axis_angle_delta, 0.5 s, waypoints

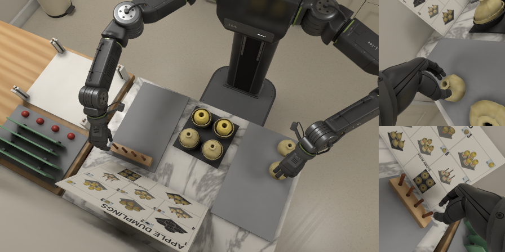R 716 -287 111, 0 0 -100, 94 35 0, 9, tips 13 24 104, 13 55 106, 6 36 62, -9 34 55, -18 33 50. L 522 304 61, 0 0 -100, -94 34 0, 33, tips 12 -17 105, 20 -62 106, 5 -62 106, -8 -34 55, -18 -32 50. Base. Camera 839 145 1017, -31 -20 -93, -44 90 -5

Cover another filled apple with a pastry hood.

right position: 0.0 0.0 0.0; gripper: 1.0; thumb: 0.0 0.0 0.0; index: 0.0 0.0 0.0; middle: 0.0 0.0 0.0; ring: 0.0 0.0 -0.1; little: 0.0 0.0 -0.1
left position: 0.0 0.0 -0.4; rotation: 0.36 -0.25 -0.90 0.3; gripper: 1.9; thumb: 0.0 -0.7 0.0; index: 0.0 0.8 0.0; middle: 0.0 0.7 0.0; ring: 0.0 0.0 0.0; little: 0.0 0.0 -0.1
base: 0.0 0.0 0.0
